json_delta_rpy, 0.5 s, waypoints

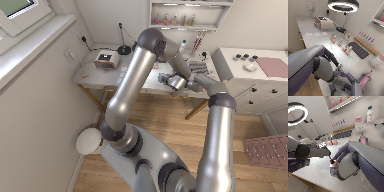R 562 215 32, -48 69 -54, 82 58 0, 27, tips 17 31 136, 24 74 137, 5 74 137, -11 28 71. L 553 220 101, 74 2 -67, 19 -96 19, 0, tips 13 -38 136, 23 -63 138, 5 -32 79, -11 -28 70. Camera 24 41 678, 41 31 -86, 61 -79 0

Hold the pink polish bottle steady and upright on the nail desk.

{"right": {"position": {"x": 0.9, "y": 0.6, "z": 0.2}, "grip": 0.11, "thumb": {"thumb_x": 0.8, "thumb_y": 16.2, "thumb_z": -4.0}, "index": {"index_x": -1.1, "index_y": -8.8, "index_z": -1.8}, "middle": {"middle_x": 0.0, "middle_y": -8.6, "middle_z": -3.0}, "ring": {"ring_x": 0.2, "ring_y": -0.6, "ring_z": 0.8}}, "left": {"position": {"x": 0.0, "y": -0.2, "z": -17.3}, "rotation": {"roll": 0.3, "pitch": -0.4, "yaw": 0.0}, "thumb": {"thumb_x": 5.5, "thumb_y": -16.8, "thumb_z": -5.6}, "index": {"index_x": -1.0, "index_y": 17.0, "index_z": -7.5}, "middle": {"middle_x": 0.0, "middle_y": 0.2, "middle_z": -0.7}, "ring": {"ring_x": 0.0, "ring_y": 0.0, "ring_z": 0.2}}}
